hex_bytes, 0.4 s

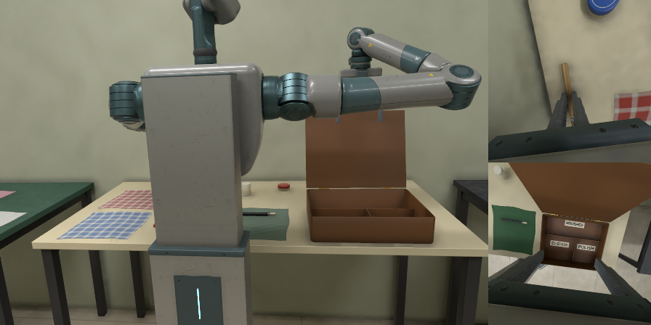R 382 157 1260, 0 100 0, 99 0 -13, 128. L -334 516 1843, 1 99 14, -12 14 -98, 13. Base. Camera 535, -1 23 97, 100 4 0

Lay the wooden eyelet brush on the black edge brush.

8008008008008008000009269164ED800800800EED800800800
